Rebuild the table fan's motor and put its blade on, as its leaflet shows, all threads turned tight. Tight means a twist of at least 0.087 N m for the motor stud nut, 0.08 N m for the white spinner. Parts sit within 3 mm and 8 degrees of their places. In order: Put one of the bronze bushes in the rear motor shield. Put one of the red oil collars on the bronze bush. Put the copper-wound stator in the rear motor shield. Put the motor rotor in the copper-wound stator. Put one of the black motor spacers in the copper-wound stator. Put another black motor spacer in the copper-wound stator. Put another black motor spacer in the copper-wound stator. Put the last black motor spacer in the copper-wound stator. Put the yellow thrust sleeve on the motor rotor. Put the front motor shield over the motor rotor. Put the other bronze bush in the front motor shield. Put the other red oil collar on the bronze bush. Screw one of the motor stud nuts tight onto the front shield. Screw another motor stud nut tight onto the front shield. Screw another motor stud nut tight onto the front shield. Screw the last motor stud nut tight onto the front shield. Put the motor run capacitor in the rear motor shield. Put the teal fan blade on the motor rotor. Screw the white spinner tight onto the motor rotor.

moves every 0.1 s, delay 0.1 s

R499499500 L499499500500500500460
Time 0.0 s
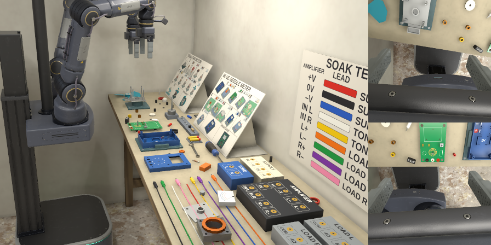C519 R461572686500600500537500407110e407523630 L438585756500600500536500407110e361523766

R497508493 L499502499500505500460
R494522483 L500508497500513500460
R492533473 L500513495500518500500
R491538469 L500516494500519500460
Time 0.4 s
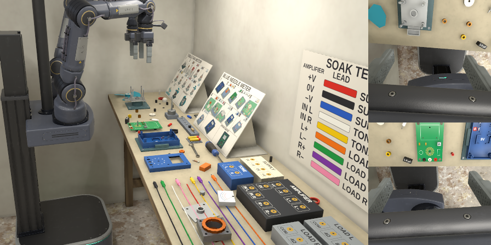C519 R460579681500600500537500407110e404523628 L439587755500600500524500403093e361523766

R490541467 L501518493500519500460
R490541468 L501520493500518500460
R490542467 L501521493500519499468
R491541467 L501520493500519499500
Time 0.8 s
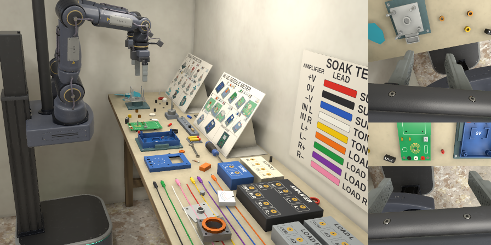C519 R456597667500600500537500407110e395523622 L440596753500600500496500400038e364524767

R490541468 L501520493500519500500
R491538470 L502520494500518500500
R492533474 L501521494500518500500
R494525480 L501521493500519500500
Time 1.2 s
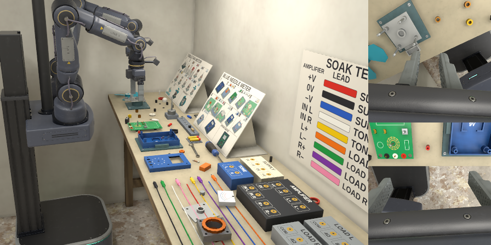C519 R453615653499600500537500407110e391523620 L441605750500600500468500405027e367525768

R496514488 L501520493500519500500
R498505495 L501520493500519500500
R498500499 L501521493500519500500
R499499500 L501521494500519499500
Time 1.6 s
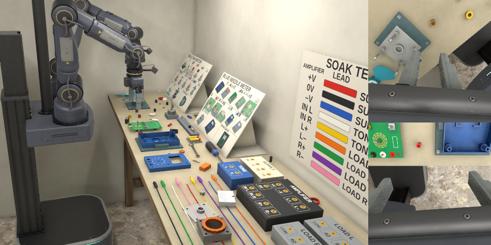C519 R452621648500600500537500407110e390523620 L442614746499600500442500419027e372527768

L500520495500518500500
L500519495500519500500
L500518496500519500500
L500516497499518500500
